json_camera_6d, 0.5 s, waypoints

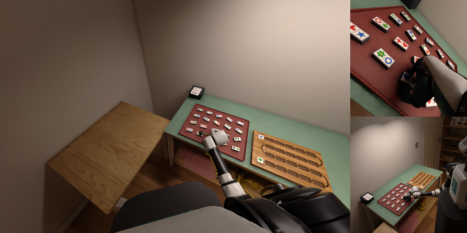R 258 164 837, 0 66 75, 29 -72 63, 13, tips 17 27 106, 18 66 108, 6 44 68, -9 40 61, -21 39 55. Base. Camera 744, 0 -66 -75
{"arm": {"position": [0.258, 0.164, 0.837], "rotation": [-0.957, -0.216, 0.194, 0.291, -0.720, 0.630], "gripper": 0.013, "thumb": [0.017, 0.027, 0.106], "index": [0.018, 0.066, 0.108], "middle": [0.006, 0.044, 0.068], "ring": [-0.009, 0.040, 0.061], "little": [-0.021, 0.039, 0.055]}, "base": [0.000, 0.000, 0.000]}

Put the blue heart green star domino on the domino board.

{"arm": {"position": [0.310, 0.133, 0.797], "rotation": [-0.957, -0.216, 0.194, 0.290, -0.721, 0.630], "gripper": 0.000, "thumb": [0.017, 0.032, 0.105], "index": [0.019, 0.059, 0.105], "middle": [0.006, 0.045, 0.063], "ring": [-0.010, 0.041, 0.057], "little": [-0.021, 0.041, 0.052]}, "base": [0.000, 0.000, 0.001]}
